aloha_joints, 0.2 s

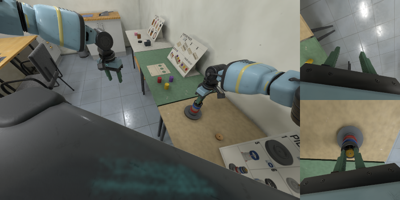R joints 105 6 -127 54 -62 65 164, 585 -104 142, 1 0 -100, -82 57 0, 22. L joints -34 130 26 100 116 -63 34, 448 390 261, 0 0 -100, -10 99 0, 55. Torso joints 508. Camera 96 30 629, 59 24 -77, 38 -92 0
[-0.586, 2.275, 0.458, 1.751, 2.028, -1.099, 0.592, 0.50, 1.841, 0.110, -2.211, 0.935, -1.087, 1.139, 2.866, 0.20, 0.508]

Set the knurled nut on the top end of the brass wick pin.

[-0.587, 2.276, 0.459, 1.750, 2.028, -1.100, 0.592, 0.50, 1.839, 0.110, -2.213, 0.933, -1.087, 1.136, 2.873, 0.12, 0.508]
